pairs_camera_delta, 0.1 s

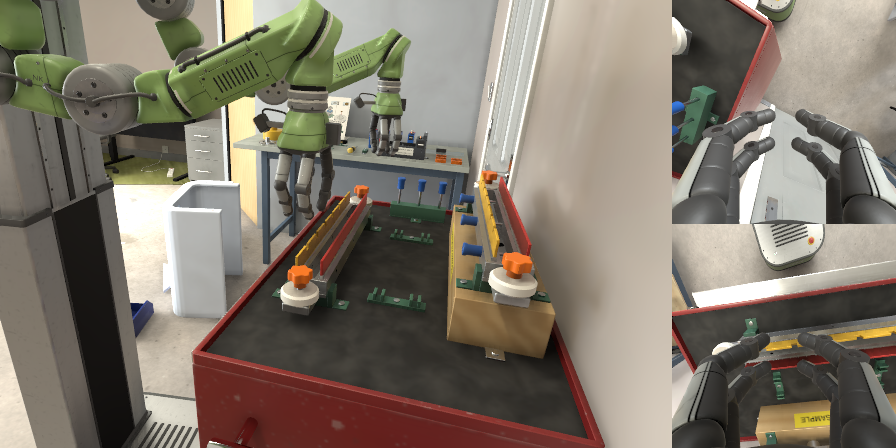R -50 -31 680, -5 93 37, 36 -33 87, 30, tips 19 -23 147, 18 23 146, -18 23 147, -18 -23 146. L 128 -200 1136, -5 93 37, -23 -37 90, 21, tips 19 20 146, 18 -17 145, -18 -18 145, -18 17 145. Base. Camera 1315, 5 -93 -37

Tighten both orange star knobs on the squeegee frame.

R: position x=+0 y=+1 z=-1 rotation rx=+1.7 ry=-24.0 rz=-9.8 grip=-1 index index_x=+0 index_y=+0 index_z=+0 middle middle_x=+0 middle_y=+0 middle_z=+0 ring ring_x=+0 ring_y=+0 ring_z=+0 | L: position x=-9 y=+12 z=-27 rotation rx=+0.4 ry=-8.8 rz=-3.4 grip=+7 thumb thumb_x=+0 thumb_y=+2 thumb_z=+1 index index_x=+0 index_y=-5 index_z=+1 middle middle_x=+0 middle_y=-4 middle_z=+1 ring ring_x=+0 ring_y=+5 ring_z=+1 | base forward=+0 left=+0 turn_left=+0.0
